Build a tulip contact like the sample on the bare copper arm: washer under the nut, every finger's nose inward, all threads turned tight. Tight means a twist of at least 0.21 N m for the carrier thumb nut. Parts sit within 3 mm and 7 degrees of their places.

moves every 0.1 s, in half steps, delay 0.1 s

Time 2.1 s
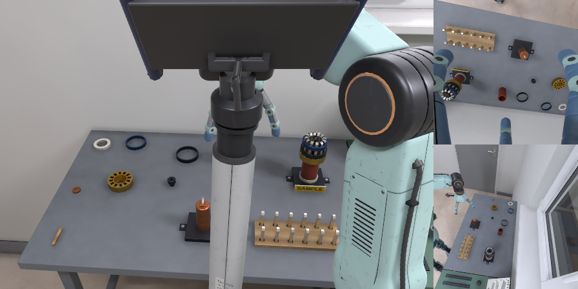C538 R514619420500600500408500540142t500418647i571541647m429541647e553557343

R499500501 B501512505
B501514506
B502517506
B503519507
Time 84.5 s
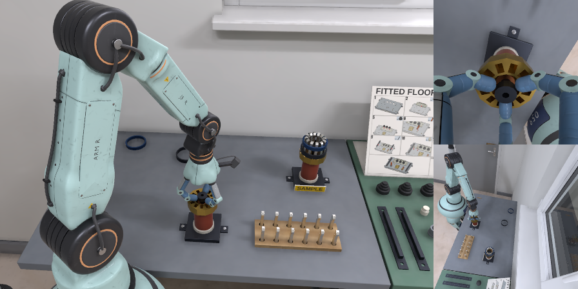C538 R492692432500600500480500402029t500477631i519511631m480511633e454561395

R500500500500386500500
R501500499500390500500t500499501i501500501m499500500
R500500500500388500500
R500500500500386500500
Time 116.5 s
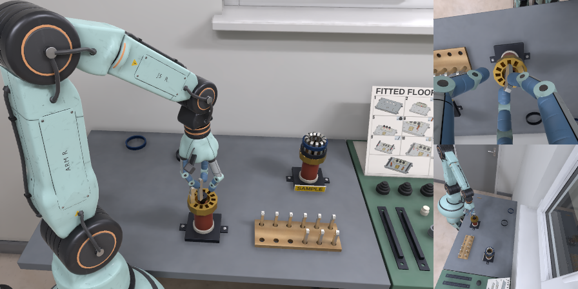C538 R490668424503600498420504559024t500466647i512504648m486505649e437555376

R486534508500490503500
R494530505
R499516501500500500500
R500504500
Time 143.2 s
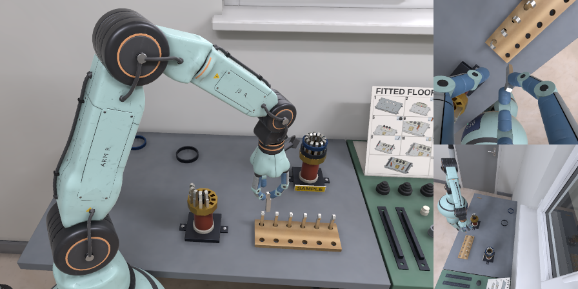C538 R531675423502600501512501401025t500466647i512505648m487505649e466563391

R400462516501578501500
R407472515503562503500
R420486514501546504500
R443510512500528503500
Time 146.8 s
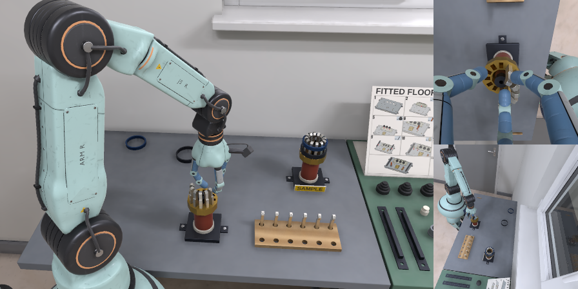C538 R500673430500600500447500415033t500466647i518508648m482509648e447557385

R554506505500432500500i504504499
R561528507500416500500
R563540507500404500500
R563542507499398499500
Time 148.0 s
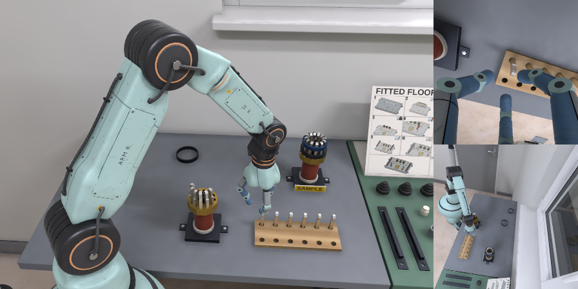C538 R532699433500600500598500479036t500474647i523513647m478513647e480573403

R501536499
R500516500501498499500
hold
hold
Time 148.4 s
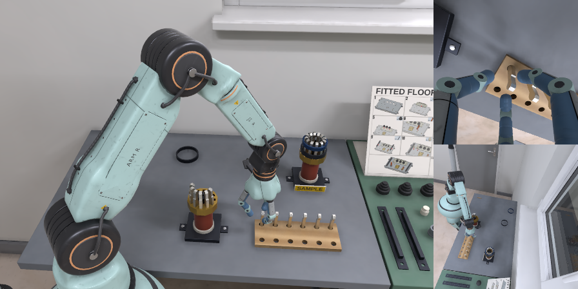C538 R532707433500600500600500493036t500474647i523513647m478513647e484577406

R500500500
hold
hold
Rt500492500i496498501m504497501
hold
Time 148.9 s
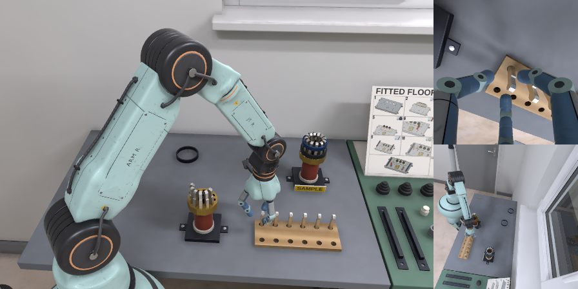C538 R532707433500600500600500493037t500472647i522513647m478513647e484577406

Ri496497501m504497501
Ri496497501m504498501
Ri496497501m505498501
Ri495498501m505498501
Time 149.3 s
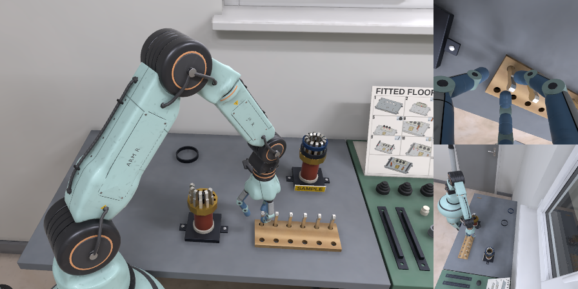C538 R532707433500600500600500493033t500466647i518510649m483510649e484577406

Ri494497499m506497499
Ri493496498m507496498
Ri493496498m507495498
Ri492497498m508495497
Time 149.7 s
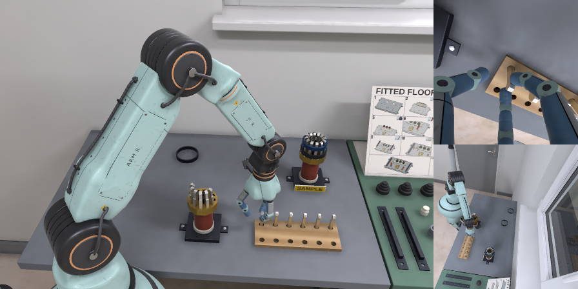C538 R532707433500600500600500493026t500466647i514507649m487507649e484577406

Rm508497497
Rm508499497
R500498500m508500497
R500482500
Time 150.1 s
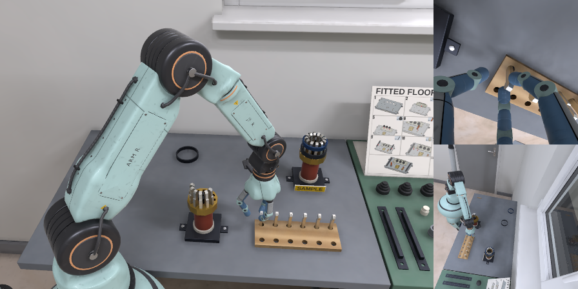C538 R532707433500600500600500493025t500466647i513506649m488504649e484577406

R497462500500502500500i493498497
R492436500500516500500
R483418499500536500500
R469410499500560500500
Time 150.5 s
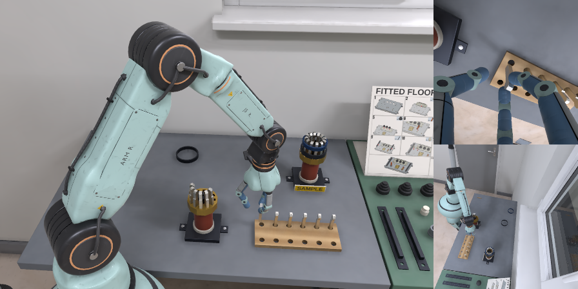C538 R531695433500600501598500480025t500466647i513505649m488505649e477571401

R455412498500580500500
R442424499501592501500
R438434500501598501500
R435440500501602501500
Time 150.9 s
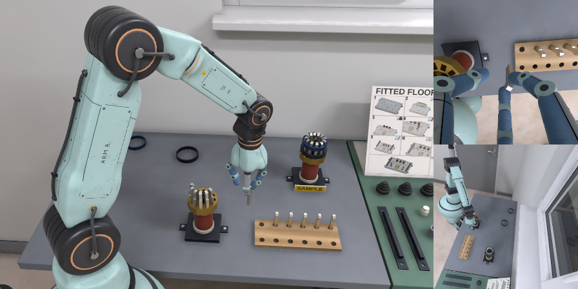C538 R521679433501600501572500431025t500466647i513505649m488505649e465564395

R434446499501598501500
R435458497501584504500
R442472499501570504500
R452496501501550501500
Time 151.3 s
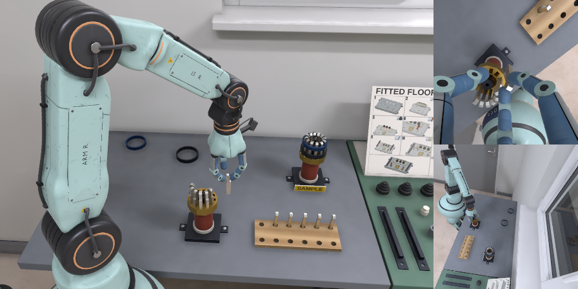C538 R505668432501600502508502400025t500466647i513505649m488505649e448557386

R465520500500532500500
R479530501500516503500
R490528501500508503500
R497516500
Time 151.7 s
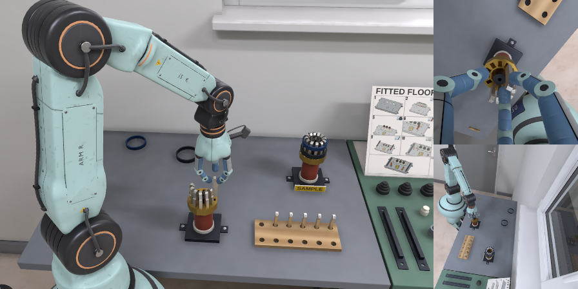C538 R500673432501600502492502400025t500466647i513505649m488505649e448557386

hold
R500500500
hold
hold
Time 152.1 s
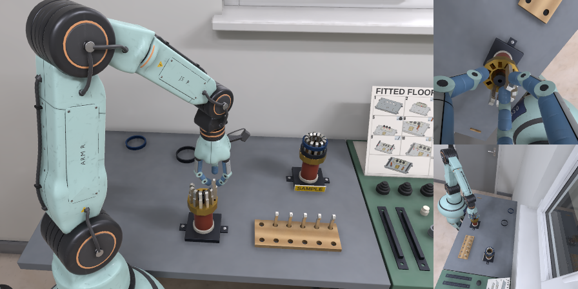C538 R500674432500600502491502400025t500466647i513505649m488505649e448557386

hold
R497500500500500497500
R493502501499498493500
R490504504499498493500
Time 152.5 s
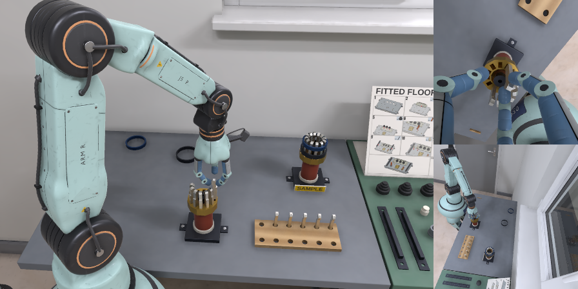C538 R499674433503600501492502400025t500466647i513505649m488505649e447557386

R491504502499500496500
R497504500
R500506500
R500506500
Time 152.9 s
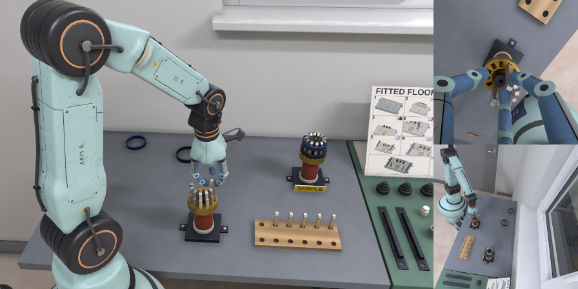C538 R498675433505600501492501400025t500466647i513505649m488505649e447557386

R500508500
R500510500
R500510500
R500510500
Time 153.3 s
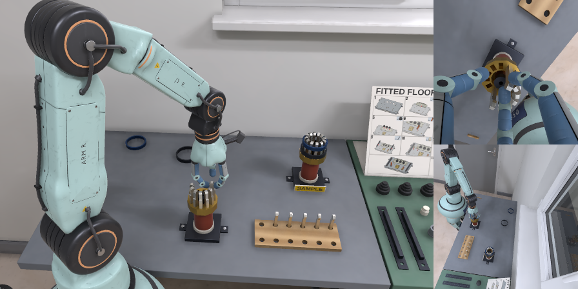C538 R498677433505600501492501400025t500466647i513505649m488505649e448557387

R500510500
R500510500
R500508500
hold
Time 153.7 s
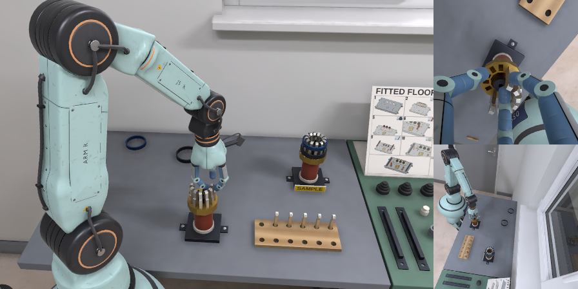C538 R498679433505600501492501400025t500466647i513505649m488505649e449558388

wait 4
Ri496499498m505500498
Ri499500500m501500500
Rt500498500i501501500m498501500
R500496500t500496500i503502500m497502500
R500484500500498500500t500497500i503502499m497502499
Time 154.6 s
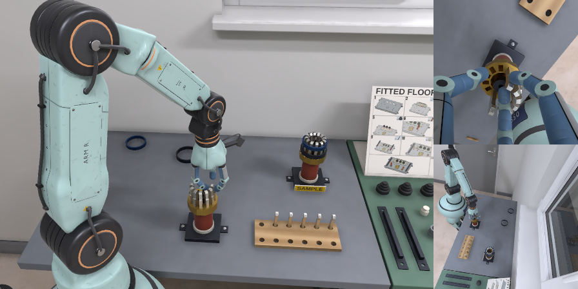C538 R498679433505600501492501400029t500464647i515506649m486506649e449558388

R501470499500496500500t500502500
R507460499499490499500t500506500i509507499m490507499
R516458499499482499500t500509500i507506499m491507499
R530476500499472501500t500508500i505505499m494505499
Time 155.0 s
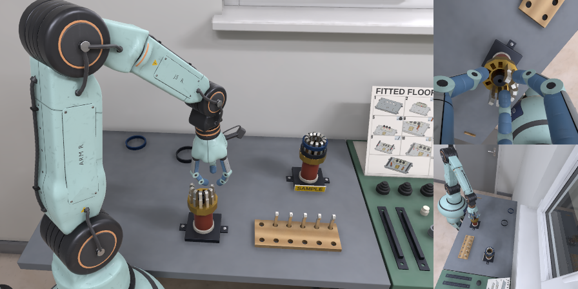C538 R500671433506600501500501400037t500469647i522511648m479511647e446557384

R547500501497460503500i501502499
R566528501496442501500
R581546502497426500500
R589556499499412501500
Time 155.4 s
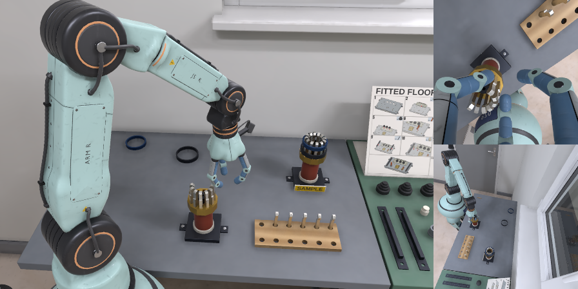C538 R511674433504600500533499406037t500474647i523513647m477513647e452558389

R593562498497402503500
R596562498499402501500m501500500
R592562500499408501500
R578562499500420500500
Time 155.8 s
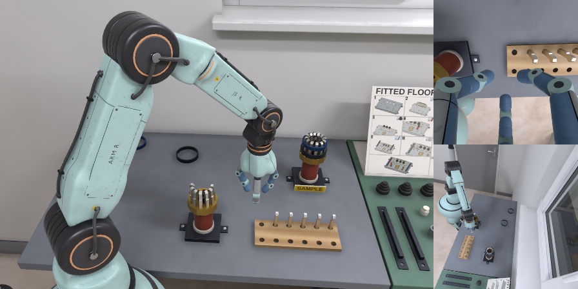C538 R533689432500600500590500457036t500474647i523513647m477513647e476570400

R559564500500434500500
R537564499499454499500
R518562499500472497500
R506548500501486499500
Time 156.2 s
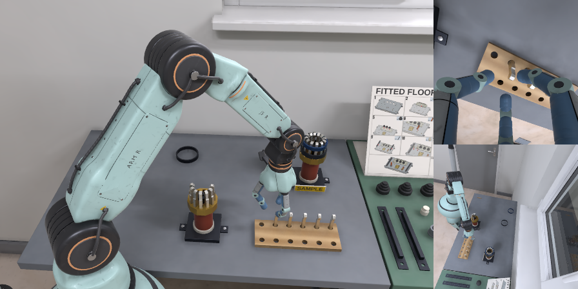C538 R543703432500600500600500492036t500474647i523513647m478513647e488579404

R500532500
R499516501
hold
hold
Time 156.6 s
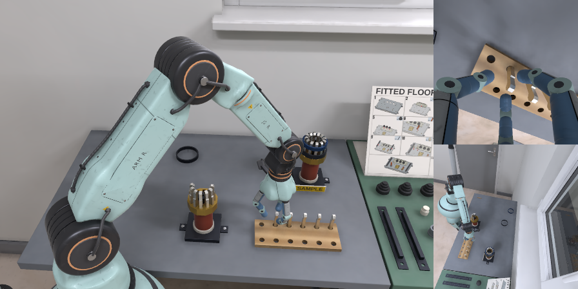C538 R542707432500600500600500494036t500474647i523513647m478513647e490581406

hold
Rt500492500i496498501m504498501
hold
Ri496498501m504497501
Ri496498501m504497501
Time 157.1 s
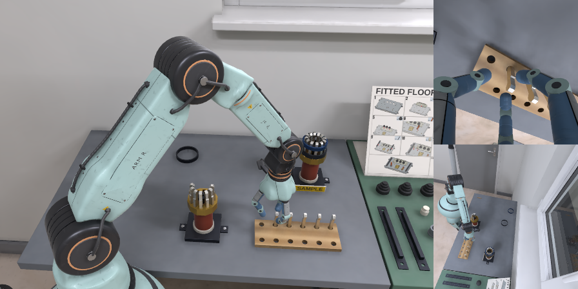C538 R542707432500600500600500494037t500467647i520511648m481511648e490581406

Ri496498501m504497501
Ri495497500m505498500
Ri494497499m506497499
Ri493496499m507496499
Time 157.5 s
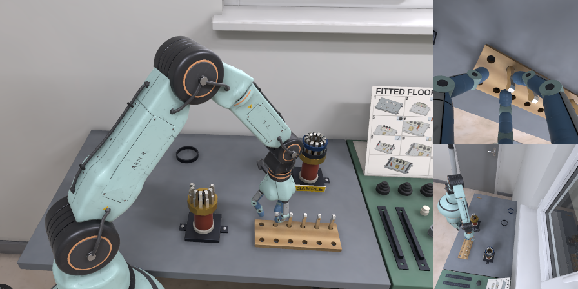C538 R542707432500600500600500494030t500466647i515509649m485508649e490581406

Ri493496498m507496498
Ri492496498m508496498
Ri492497497m509497497
Ri492498497m508499497
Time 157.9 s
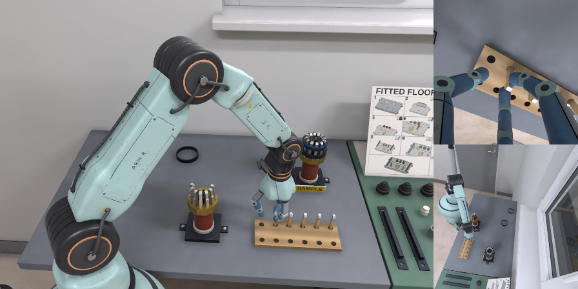C538 R542707432500600500600500494025t500466647i513506649m488505649e489581406

R500498500i492499497
R500484500
R497464500500502500500
R487442501500508500500
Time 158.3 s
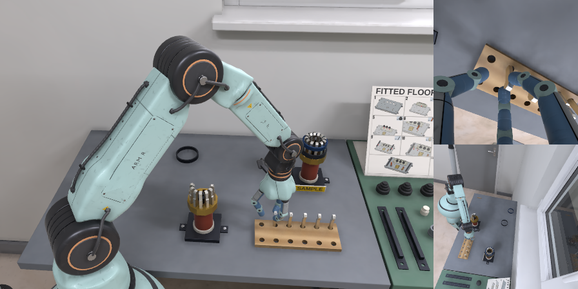C538 R542706432500600500600500494025t500466647i513505649m488504649e489580405

R472428502500518500500
R450422505500534500500
R430422507500550500500
R415424511501564501500
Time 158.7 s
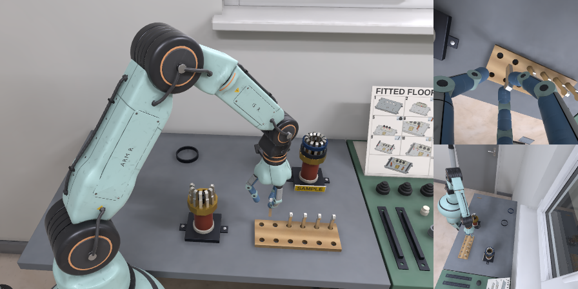C538 R537692433500600501598500479025t500466647i513505649m488504649e479572401

R408428512500572503500
R408430512500574503500
R410434509501572501500
R418448508501562501500
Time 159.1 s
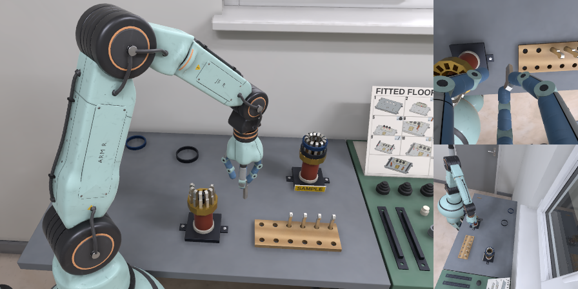C538 R517676435501600501575500434025t500466647i513505649m488504649e460562394

R429466506501548504500
R447496505500530503500
R464520503500518503500
R479530501
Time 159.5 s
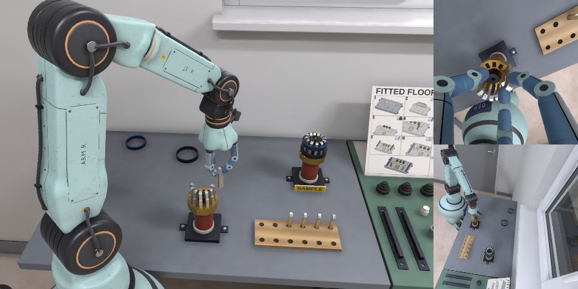C538 R502668437501600501546501411025t500466647i513505649m488504649e448557387

R489528500500504500500
R496518498500502500500
hold
hold
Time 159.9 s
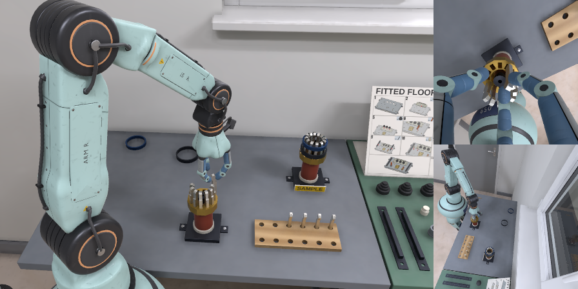C538 R499674437500600501542501409025t500466647i513505649m488504649e449558388

hold
R497500500501498499500
R493502498503494497500
R490502495503492497500
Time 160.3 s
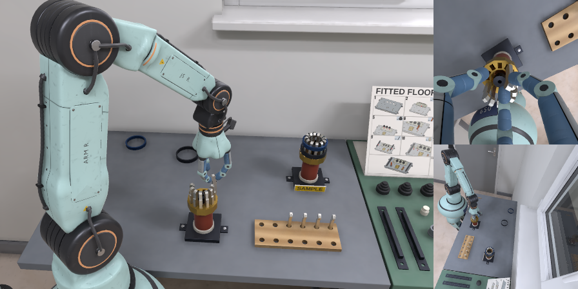C538 R499674437501600502543502410025t500466647i513505649m488504649e448558387

R492504494503494497500
R497504497
R499506499
R500506500
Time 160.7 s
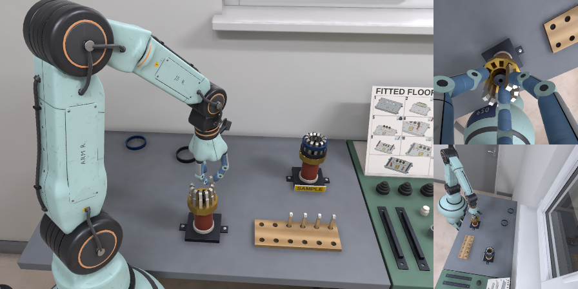C538 R497675436502600504546502411025t500466647i513505649m488504649e447557386

R500506500
R500508500
R500510500
R500510500
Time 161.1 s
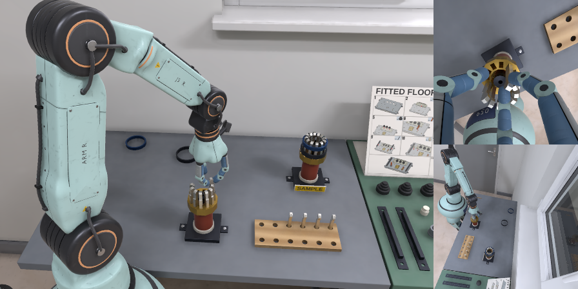C538 R497677436502600504546502411025t500466647i513505649m488504649e448558388

R500510500
R500512500
R500510500
hold
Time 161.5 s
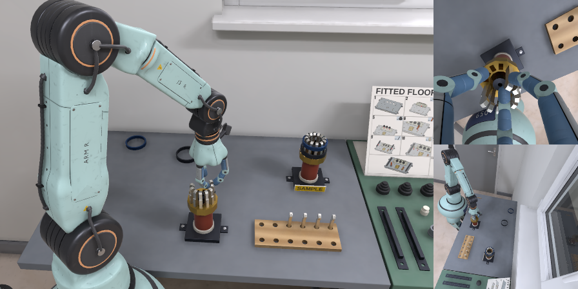C538 R497679436502600504546502411025t500466647i513505649m488504649e449558389

hold
Ri494499498m506500498
Ri498500499m502500499
Rt500499500i501500500m499500500
R500496500t500497500i502502500m498502500
R500484500t500495500i504502500m496502500
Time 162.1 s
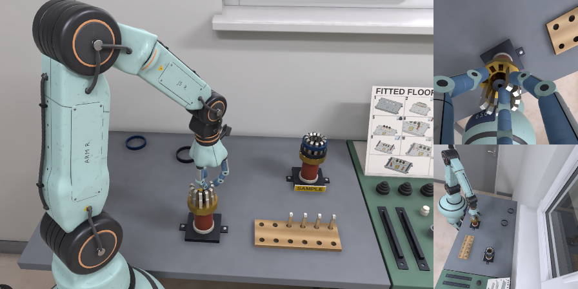C538 R497679436502600504547502412027t500465647i515505649m487505649e449558389

R500472500t500499500
R506460500500498500500t500504500i506504499m494504499
R516454499500494500500t500508500i508507498m491507498
R530470497500488500500t500510500i506506498m493506498
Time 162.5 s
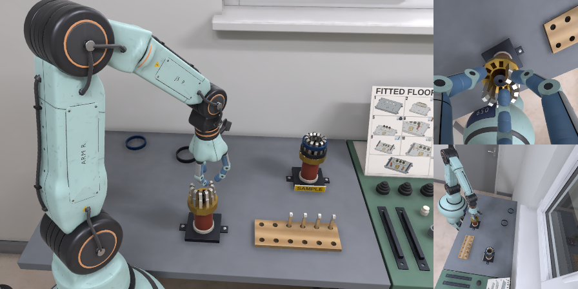C538 R498672436502600504548502412034t500465647i519508649m482508648e446557385

R547494498499482501500i503503499m496504499
R565520497497472500500m499502500
R581538496497462500500i499500500
R594548493499452499500m501500500
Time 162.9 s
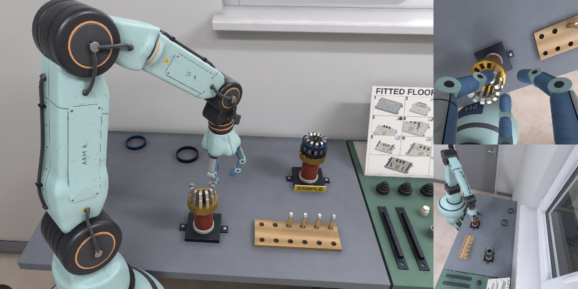C538 R509673435501600503562502422037t500474647i523513647m477513647e455560391

R599552493497446497500
R602552493497442497500
R602552493499440499500
R599552493499444499500
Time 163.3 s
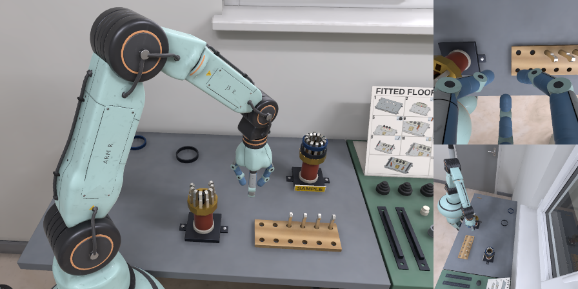C538 R531684433500600502588501452036t500474647i523513647m477513647e474568398

R592552494499450499500
R575554496499458499500
R557556497499468499500
R534558499499480499500
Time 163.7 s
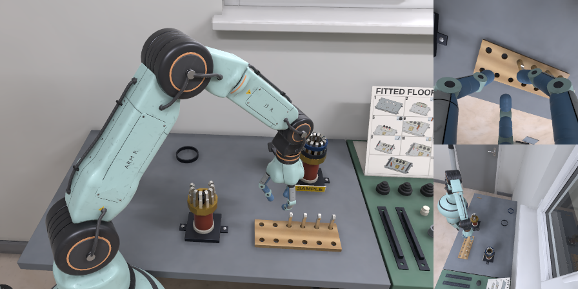C538 R547694432499600501598501482036t500474647i522513647m478513647e487577402

R516558499500488497500
R506546500500494497500
R500532500
R500514500
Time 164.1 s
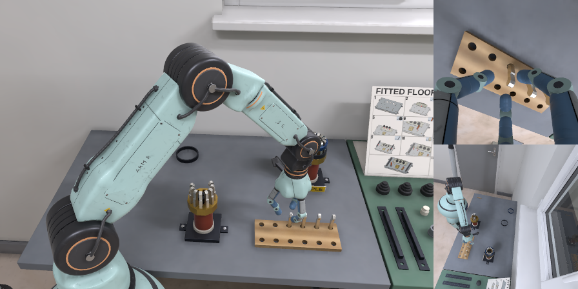C538 R552706432500600500600500494036t500474647i522513647m478513647e495585405

hold
hold
R500500500t500492500i495497501m504498501
Ri496498501
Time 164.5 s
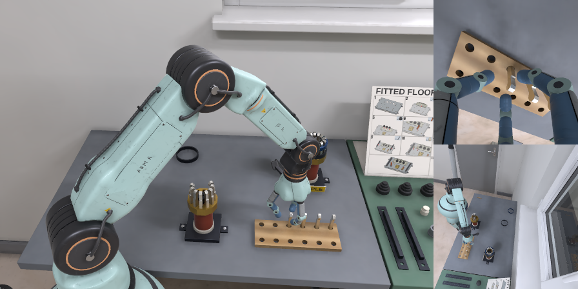C538 R552707431500600500600500493036t500472647i522512647m478512647e495585405

Ri496498501m504498501
Ri496498501m504498501
Ri496498501m504497501
Ri495497500m504497501
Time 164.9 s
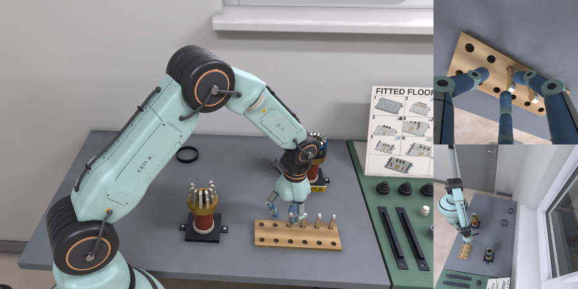C538 R552707431500600500600500493033t500466647i517510649m483510649e495585405

Ri494496499m506497500
Ri493496498m507496498
Ri493496498m508496497
Ri492497497m509496496
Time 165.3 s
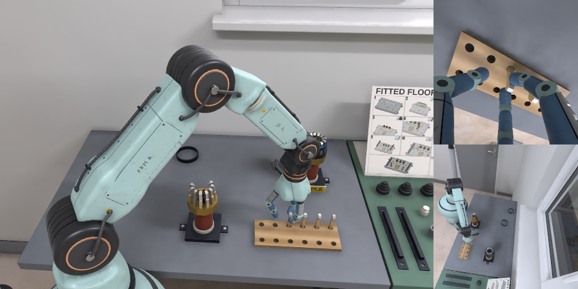C538 R552707432500600500600500493026t500466647i513506649m487507649e495585405

hold
Ri492499497m508498497
R500498500m508499497
R500484500
